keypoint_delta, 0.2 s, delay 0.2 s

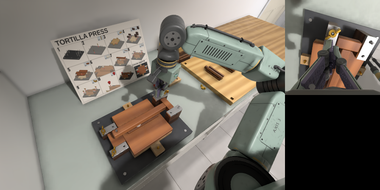R 86 423 358, 0 100 -1, 75 -1 -66, 0. Base. Camera 1444, 2 78 63, 100 -3 0

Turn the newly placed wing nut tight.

R513500547496501503503501497 B500500500
